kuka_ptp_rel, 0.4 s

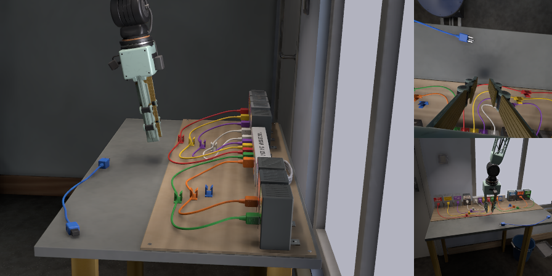R joints -43 48 115 -38 12 83, 598 476 888, 19 -1 -98, 4 100 0, 35. Torso joints 222. Base. Camera 820 -1160 1330, -4 96 -27, 100 5 3

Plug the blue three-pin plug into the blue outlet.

PTP_REL {A1 1.50, A2 -1.23, A3 3.84, A4 13.14, A5 -4.49, A6 -28.41}
